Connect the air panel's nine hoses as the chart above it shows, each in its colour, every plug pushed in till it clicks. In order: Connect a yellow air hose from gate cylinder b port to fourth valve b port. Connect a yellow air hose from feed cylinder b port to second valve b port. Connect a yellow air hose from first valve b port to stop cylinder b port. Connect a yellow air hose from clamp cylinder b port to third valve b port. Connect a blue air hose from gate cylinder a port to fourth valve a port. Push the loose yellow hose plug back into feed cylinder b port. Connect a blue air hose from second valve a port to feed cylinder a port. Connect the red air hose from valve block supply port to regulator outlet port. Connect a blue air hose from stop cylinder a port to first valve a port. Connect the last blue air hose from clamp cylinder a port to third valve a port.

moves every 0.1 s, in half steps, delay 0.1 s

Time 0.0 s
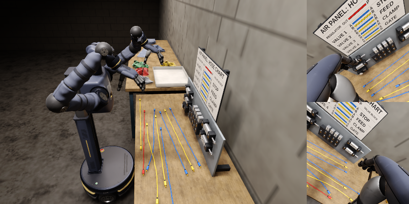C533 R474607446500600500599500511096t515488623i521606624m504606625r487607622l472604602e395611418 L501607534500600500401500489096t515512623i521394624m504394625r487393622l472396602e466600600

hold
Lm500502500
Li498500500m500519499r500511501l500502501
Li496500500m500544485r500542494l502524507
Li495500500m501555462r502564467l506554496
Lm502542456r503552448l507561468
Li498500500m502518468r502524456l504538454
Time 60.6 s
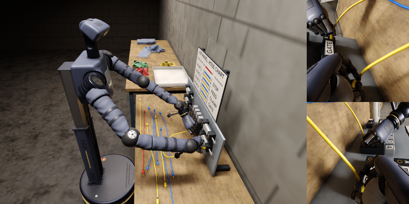C533 R578712443568573507489500599000t519538604i519554606m507545563r490543556l478541551e476654409 L575722494552585506489500599002t518465606i519442608m506455562r490457556l478458551e485649549

L491500501
L486500500
L486502500t502481488i504518487r500499499
L493504500t502485492i503515491m500500499l500500499
Lt501490495i502511494
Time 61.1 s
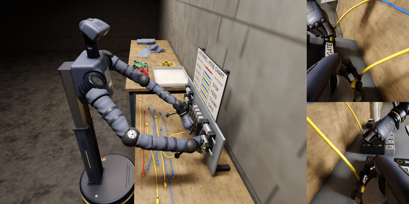C533 R578712443568573507489500599000t519538604i519554606m507545563r490543556l478541551e476654409 L571721494553585506489500599001t519464606i518442608m506455562r490457556l478458551e486651557

hold
hold
hold
hold
L504504500
L506506501
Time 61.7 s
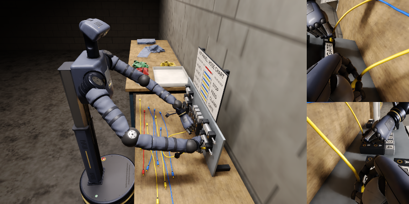C533 R578712443568573507489500599000t519538604i519554606m507545563r490543556l478541551e476654409 L571722494553585506489500599002t519465606i518442608m507455562r490456555l478458550e486651557

hold
hold
hold
L506504501500506500500
L507508500500512500500
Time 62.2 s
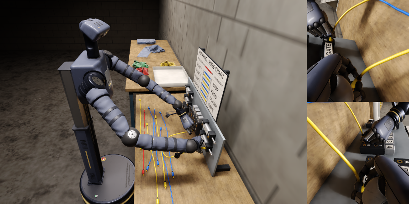C533 R578712443568573507489500599000t519538604i519554606m507545563r490543556l478541551e476654409 L572722494553585506489500599002t519465606i518442608m507455562r490456555l478458550e486651556

L508510497500510500500
L509506499
L510502501
L510502501
hold
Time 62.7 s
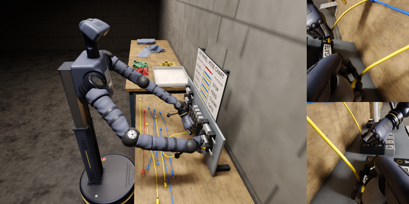C533 R578712443568573507489500599000t519538604i519554606m507545563r490543556l478541551e476654409 L573723494553585503495500600002t519465606i518442608m507455562r490456555l478458550e485650547

Le500486469
hold
hold
hold
hold
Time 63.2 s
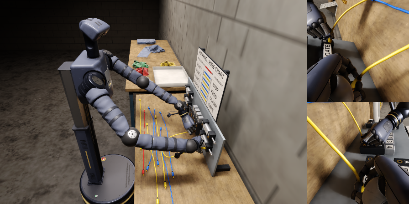C533 R578712443568573507489500599000t519538604i519554606m507545563r490543556l478541551e476654409 L574723494553585503495500600002t519465606i518442608m507455562r490456555l478458550e484648544

R507496500500500500500t502518490i504483489m500500501 L503498501e506514536
R498496501t500508497i501493496m500499505r500499502l500500502 L493500500
R488486500t499496502i499506500m499501507r500498507l501498507 L487506501t500488494i502512492m500500501r500501501l501500501
R478468499t499491502i499510501m499499509r500498505l500499505 Lt500490495i502511493
R465448496t499489502i498511501r500499503l500499503
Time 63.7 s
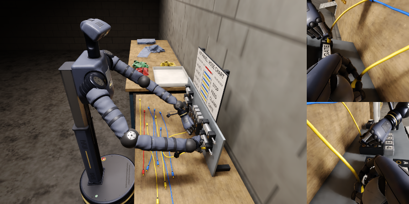C533 R576709443568573507489500599002t518535606i518559607m506544570r490541562l479540556e473653404 L573724494553585503495500600002t518465606i518442608m507455562r490457556l478458550e485651553

R458444493t499493501i499507501m500499504r500500502l500500502
R471464495t500498500i500502500m500500502e478474464
R491486501r500500502
R502498503i500499500r500500502l500500501
Rr500500502
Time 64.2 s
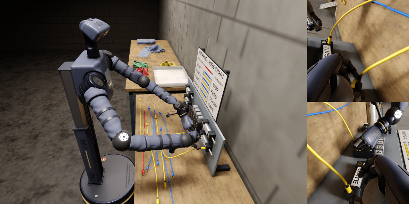C533 R570701442568573507489500599011t518529606i518566608m506543574r490541564l478540558e468648397 L572724493553585503495500600002t518465606i518442608m506455562r490457556l478458551e485651553

hold
Rl501499501
hold
R497498499
hold
